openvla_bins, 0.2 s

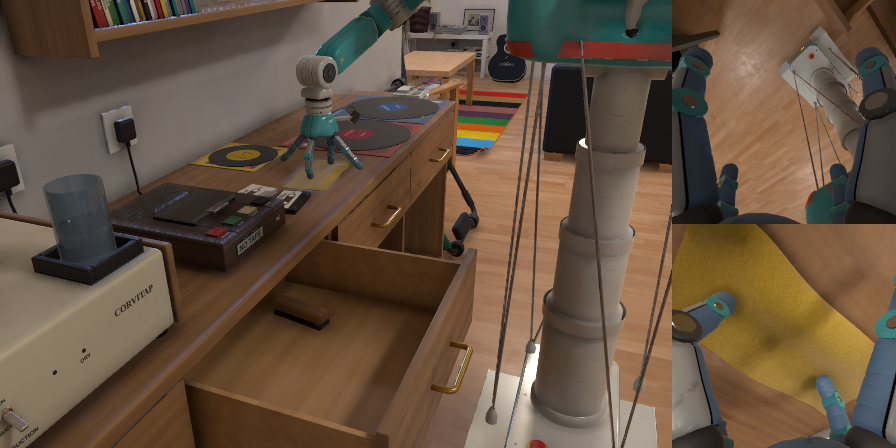R -35 -131 1345, 3 92 40, -41 37 -83, 91, tips 0 -53 124, 95 0 110, 0 52 124, -95 0 110. L 344 -308 689, 3 91 42, -91 -14 38, 126, tips 0 73 123, 73 0 123, 0 -73 123, -73 0 123. Camera 623, -3 -91 -42

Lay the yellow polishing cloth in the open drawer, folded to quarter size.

128 132 130 128 128 128 185 128 128 128 128 128 128 128 128 128 128 128 128 128 128 128 128 128 128 255 128 128 128 128 128 128 128 128 128 128 128 128
